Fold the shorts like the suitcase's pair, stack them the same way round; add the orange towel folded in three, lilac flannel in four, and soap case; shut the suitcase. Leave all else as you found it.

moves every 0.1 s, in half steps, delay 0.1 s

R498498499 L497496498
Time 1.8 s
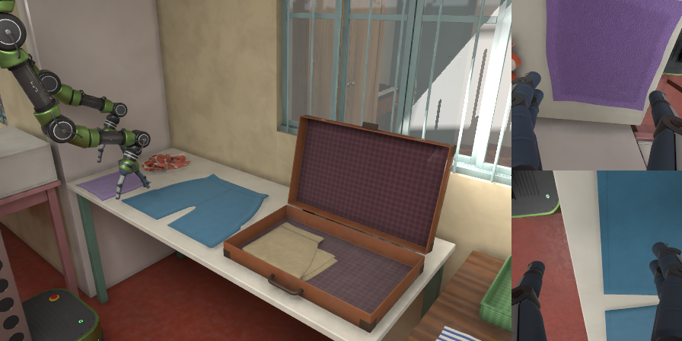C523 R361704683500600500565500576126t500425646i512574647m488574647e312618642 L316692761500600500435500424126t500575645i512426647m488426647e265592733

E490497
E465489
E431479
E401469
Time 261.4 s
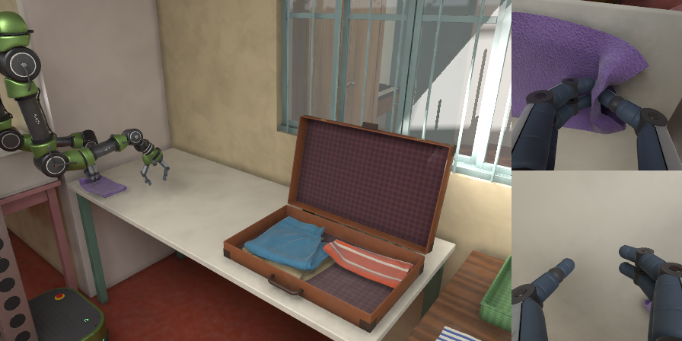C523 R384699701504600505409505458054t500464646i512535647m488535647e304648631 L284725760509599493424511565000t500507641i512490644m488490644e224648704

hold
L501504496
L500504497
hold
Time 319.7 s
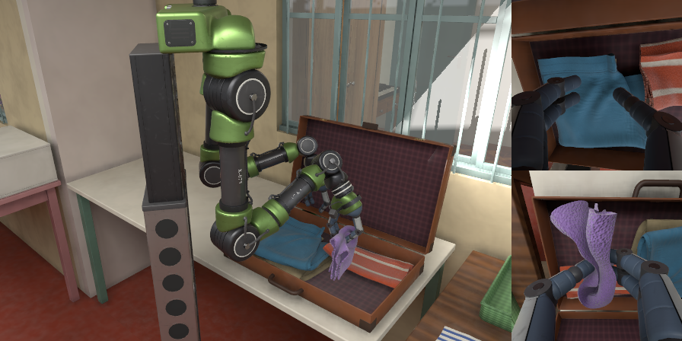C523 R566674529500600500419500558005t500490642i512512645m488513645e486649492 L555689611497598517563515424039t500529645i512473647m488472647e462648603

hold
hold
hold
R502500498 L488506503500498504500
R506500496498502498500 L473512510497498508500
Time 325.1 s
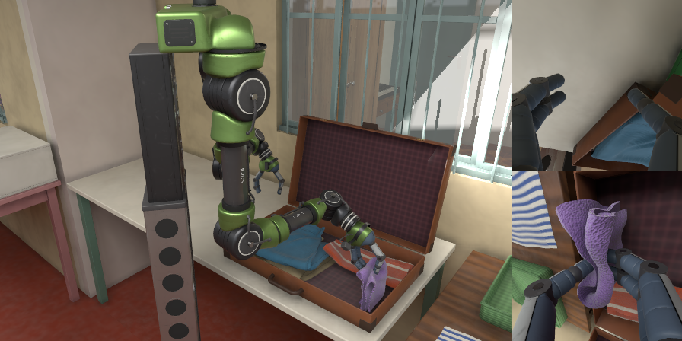C523 R588697520534589471432545558005t500489642i512511644m488512645e489649494 L513705678498598481595496469077t500548645i512453647m488454647e475649611

R517490483494500494500
R517492481494500494500
R519496481494502494500
R519500481494502494500
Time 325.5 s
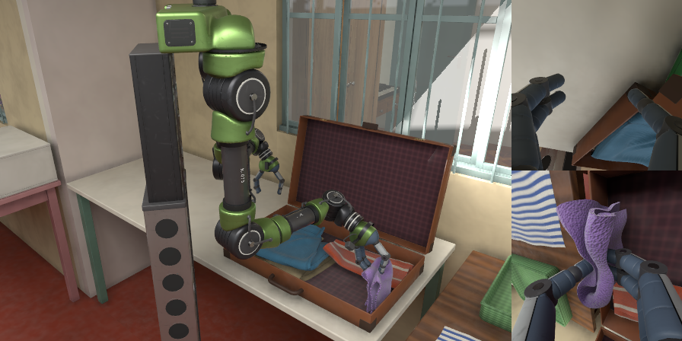C523 R592696517537587467434550556005t500489642i512511644m488512645e490649494 L513705678498598481595496469077t500548645i512453647m488454647e475649611

R513504489493500491500
R504506496493500489500
R494510506493500489500
R485512511495500492500
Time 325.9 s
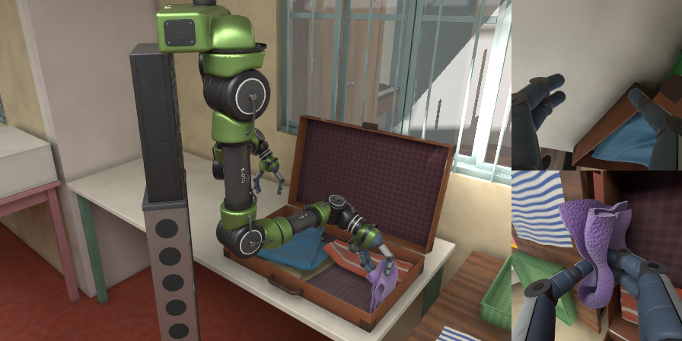C523 R593697516542583464437555554005t500489642i512510644m488512645e490649495 L513705678498598481595496469077t500548645i512453647m488454647e475649611

R479512513494500494500
R477512514496500494500
R477512514496500496500
R479510517496500496500
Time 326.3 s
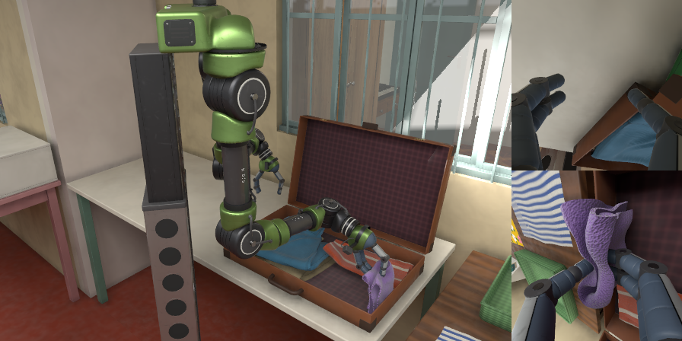C523 R590699519545581461439559552005t500489642i512510644m488512645e490649494 L513705678498598481595496469077t500548645i512453647m488454647e475649611

R477510516496500496500
R479510517
R477512514498500496500
R479514515
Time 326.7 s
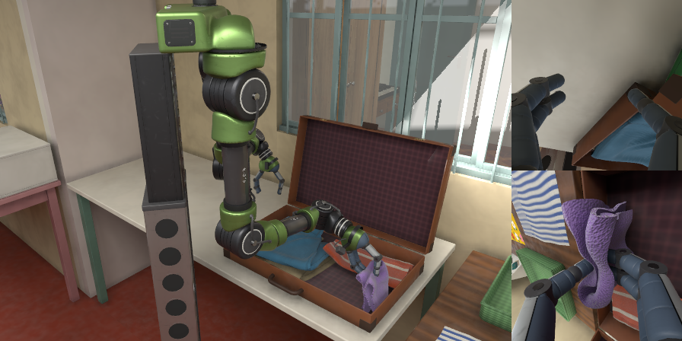C523 R587701522546579460440561551005t500489642i512510644m488512645e490649494 L513705678498598481595496469077t500548645i512453647m488454647e475649611

R479514515498500498500
R481516515498500498500
R481516515498500498500
R481516513498502498500
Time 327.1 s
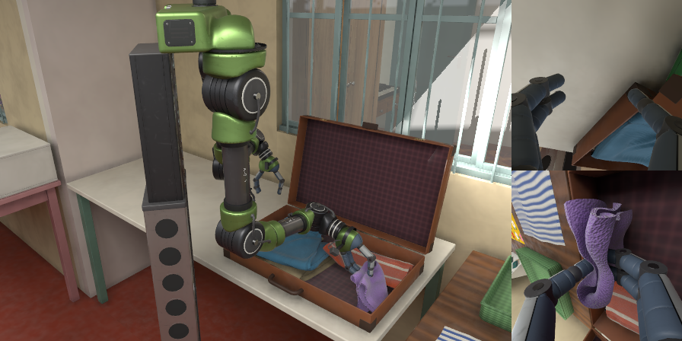C523 R583704525548578459441563550005t500489643i512510644m488512644e490649495 L513705678498598481595496469077t500548645i512453647m488454647e475649611

R483514511498500498500
R487512507498500498500
hold
hold
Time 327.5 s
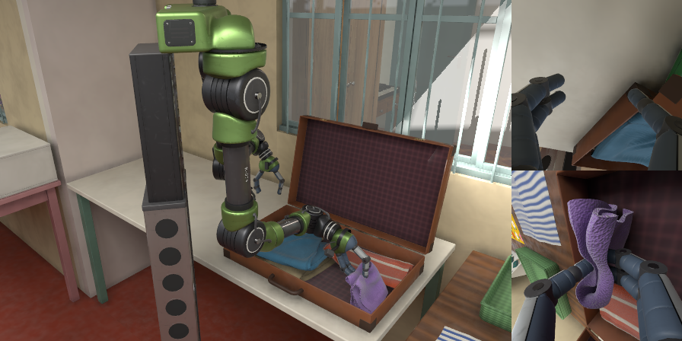C523 R581706527549577458442564549005t500489643i512510644m488512644e491649495 L513705678498598481595496469077t500548645i512453647m488454647e475649611

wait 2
R496502500
R492506503500500498500
R487512507498500496500
R485514509
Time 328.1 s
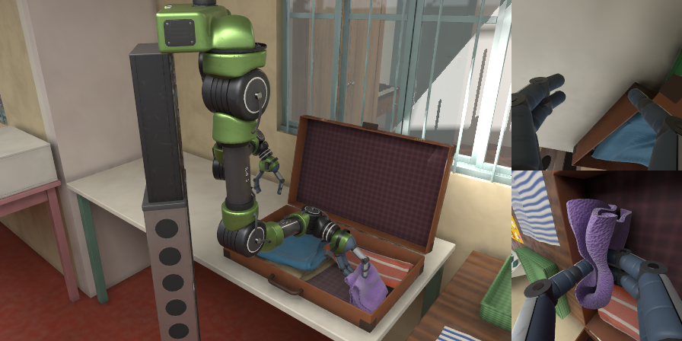C523 R580707527549576458442565549005t500489643i512510644m488512644e491649496 L513705678498598481595496469077t500548645i512453647m488454647e475649611

R483516509496500496500
R483518511498500496500
R483518511498500496500
R485520511498500496500
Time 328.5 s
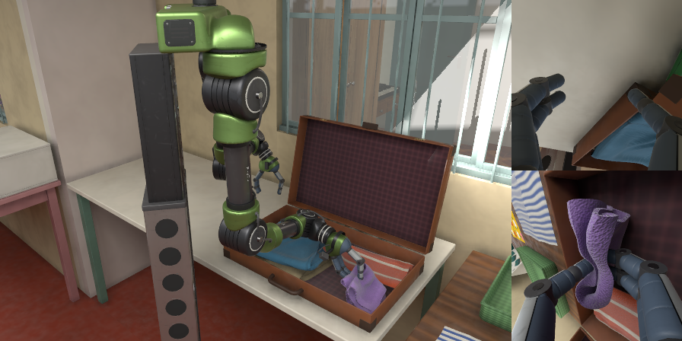C523 R578710529551574456444567548005t500489643i512510644m488512644e492649497 L513705678498598481595496469077t500548645i512453647m488454647e475649611

R485520509
R485518509498500496500
R485518509
R485520509496500496500
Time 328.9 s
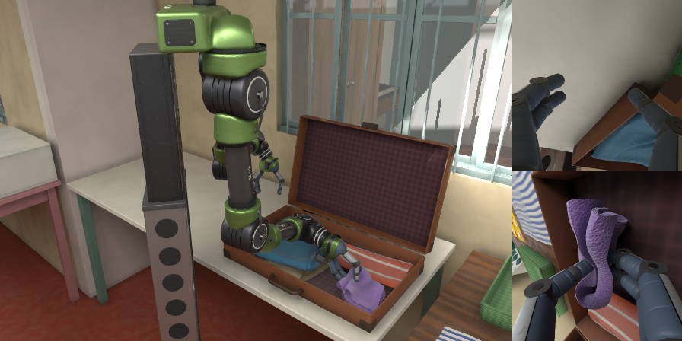C523 R575714531553573456445569547005t500489643i512510644m488512644e493649499 L513705678498598481595496469077t500548645i512453647m488454647e475649611

R485520509
R485520509
R487522507498502498500
R487522507
